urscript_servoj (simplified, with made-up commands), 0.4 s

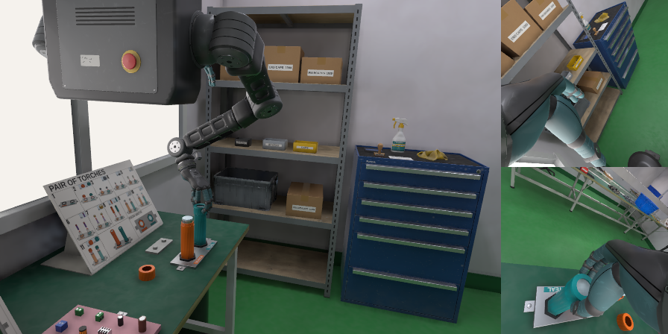R joints 67 8 -120 91 84 -91 -149, 289 -66 156, 0 0 -100, -51 -86 0, 48, tips 15 14 125, 23 79 126, 6 76 126, -10 40 66. L joints 62 -5 -6 73 19 -101 -18, 680 99 589, 0 1 -100, -82 58 0, 96, tips 15 12 123, 21 -106 124, 4 -106 125, -13 -107 122. Torso joints 554. Base. Camera -742 -505 563, 94 24 -22, 26 -97 4
right: servoj([1.1771, 0.1370, -2.0928, 1.5870, 1.4722, -1.5916, -2.5924])
right: rq_move(126)
right: set_thumb([0.015, 0.014, 0.125])
right: set_index([0.023, 0.079, 0.126])
right: set_middle([0.006, 0.076, 0.126])
right: set_ring([-0.010, 0.040, 0.066])
left: servoj([1.0876, -0.0844, -0.1119, 1.2810, 0.3379, -1.7620, -0.3061])
left: rq_move(0)
left: set_thumb([0.015, 0.012, 0.123])
left: set_index([0.021, -0.106, 0.124])
left: set_middle([0.004, -0.106, 0.125])
left: set_ring([-0.013, -0.107, 0.122])
set_torso([0.554])
set_base([0.000, 0.000, 0.0000])

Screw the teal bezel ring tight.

right: servoj([1.1751, 0.1403, -2.0883, 1.5851, 1.4768, -1.5907, -2.5843])
right: rq_move(176)
right: set_index([0.023, 0.069, 0.126])
right: set_middle([0.006, 0.074, 0.126])
right: set_ring([-0.010, 0.041, 0.065])
set_base([0.000, 0.000, -0.0002])
